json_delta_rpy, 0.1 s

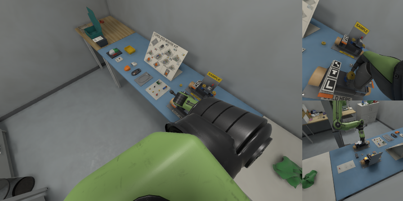R 250 -428 133, 0 -2 -100, -8 -100 2, 17, tips 15 25 124, 16 69 126, 7 44 74, -10 40 66. Base. Camera 105 -36 809, 40 -26 -88, -54 -84 0

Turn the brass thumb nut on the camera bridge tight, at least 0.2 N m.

{"arm": {"rotation": {"roll": 0.0, "pitch": 0.0, "yaw": -0.7}, "grip": 0.20}}
